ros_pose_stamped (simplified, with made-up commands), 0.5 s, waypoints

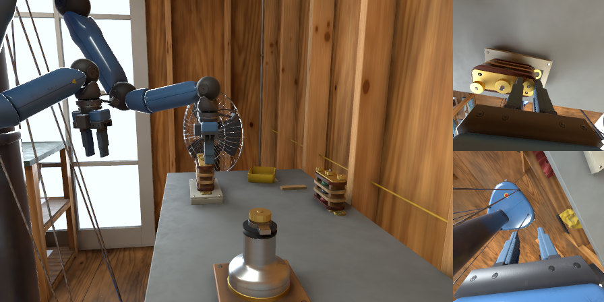R 198 -90 1033, 6 6 -100, 90 -43 3, 38. L 526 -30 989, 0 0 -100, 0 -100 0, 24. Base. Camera 440 -1072 1227, 13 97 -20, 99 -14 0
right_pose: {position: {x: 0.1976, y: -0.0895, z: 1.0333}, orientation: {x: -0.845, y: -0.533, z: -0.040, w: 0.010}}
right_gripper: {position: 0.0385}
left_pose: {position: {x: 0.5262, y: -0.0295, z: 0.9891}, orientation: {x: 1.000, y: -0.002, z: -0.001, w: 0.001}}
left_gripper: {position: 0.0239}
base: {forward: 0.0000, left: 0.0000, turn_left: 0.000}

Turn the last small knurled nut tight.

right_pose: {position: {x: 0.1974, y: -0.0891, z: 1.0334}, orientation: {x: -0.845, y: -0.533, z: -0.040, w: 0.010}}
left_pose: {position: {x: 0.5259, y: -0.0285, z: 0.9902}, orientation: {x: 0.998, y: 0.063, z: -0.001, w: 0.001}}
left_gripper: {position: 0.0340}
base: {forward: -0.0001, left: 0.0001, turn_left: 0.000}
